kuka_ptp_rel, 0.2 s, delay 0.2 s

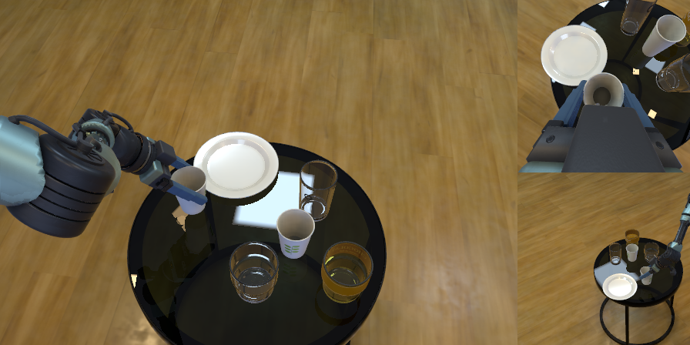R joints 46 55 -134 93 5 -65 112, 455 30 575, 55 -18 -82, -30 -95 0, 63. Torso joints 521. Camera 228 -499 1336, 36 50 -79, 81 -59 -1

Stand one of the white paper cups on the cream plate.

PTP_REL {A1 -1.03, A2 0.78, A3 0.85, A4 -0.36, A5 0.94, A6 1.30, A7 -1.89}
GRIP(63.0)
